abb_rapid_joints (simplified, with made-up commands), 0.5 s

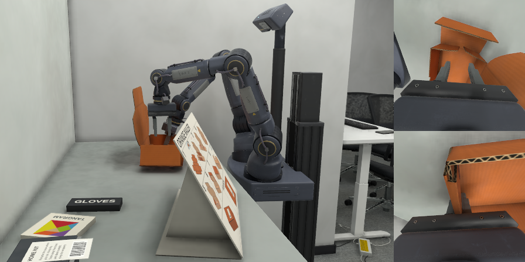R joints -38 28 -20 111 -32 35 48, 473 -107 25, 34 -3 -94, 9 100 0, 9. L joints -17 26 2 82 -18 80 -61, 480 132 141, -1 -3 -100, 100 9 -2, 44. Torso joints 369. Base. Camera 454 1564 422, -8 -98 -19, -100 8 1
T_ROB_R: MoveAbsJ [-37.9,27.6,-19.9,110.8,-31.9,35.4,47.6], v10, fine, tool0;
T_ROB_R: g_MoveTo 8.9;
T_ROB_L: MoveAbsJ [-17.4,26.0,2.0,81.9,-18.3,79.7,-60.7], v10, fine, tool0;
T_ROB_L: g_MoveTo 44.0;
Set_torso [368.7];
Set_base [0.0,0.0,0.0];

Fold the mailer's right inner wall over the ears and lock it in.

T_ROB_R: MoveAbsJ [-37.8,27.0,-19.7,110.9,-31.7,35.4,47.3], v10, fine, tool0;
T_ROB_R: g_MoveTo 23.9;
T_ROB_L: MoveAbsJ [-17.9,23.3,-3.9,78.2,-10.7,84.9,-31.2], v80, fine, tool0;
Set_torso [369.8];
Set_base [0.1,-0.1,0.0];
